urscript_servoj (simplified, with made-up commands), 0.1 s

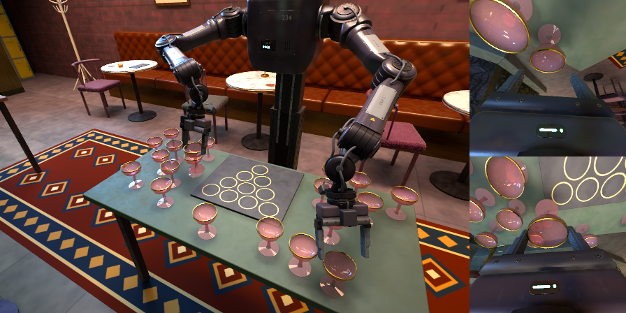R joints 67 44 -83 101 -74 -30 143, 503 -174 938, 26 -1 -97, 4 100 0, 79. L joints 56 41 -71 57 -42 -35 115, 674 395 879, 45 27 -85, -51 86 0, 97. Torso joints 834. Base. Camera 1124 351 1399, -74 -41 -53, -48 88 -2
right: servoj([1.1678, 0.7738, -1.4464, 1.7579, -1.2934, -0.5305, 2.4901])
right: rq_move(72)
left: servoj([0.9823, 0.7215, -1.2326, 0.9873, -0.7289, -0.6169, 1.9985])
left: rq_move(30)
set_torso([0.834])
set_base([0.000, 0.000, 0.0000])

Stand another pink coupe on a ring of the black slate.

right: servoj([1.1397, 0.6586, -1.5001, 1.6843, -1.2374, -0.5787, 2.4914])
right: rq_move(95)
left: servoj([0.9821, 0.7226, -1.2323, 0.9894, -0.7293, -0.6174, 1.9993])
set_base([0.000, 0.000, -0.0001])
